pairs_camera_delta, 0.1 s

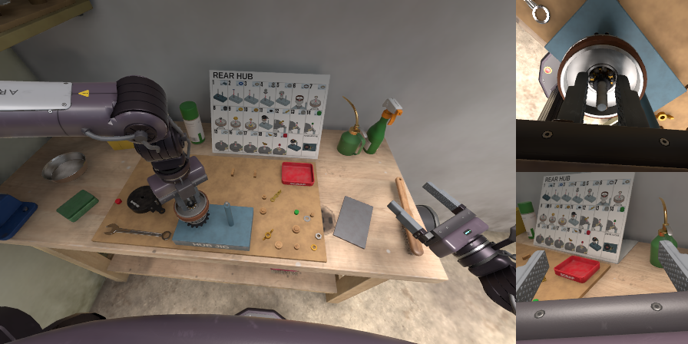R 359 58 479, -44 -70 56, 90 -34 28, 110. L -174 76 528, 0 63 77, 80 -47 38, 26. Base. Camera 623, 0 -63 -78

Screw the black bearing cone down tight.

R: position x=+0 y=+0 z=+0 | L: position x=+0 y=+0 z=+0 rotation rx=+0.4 ry=-16.5 rz=-20.1 | base forward=+0 left=+0 turn_left=+0.0
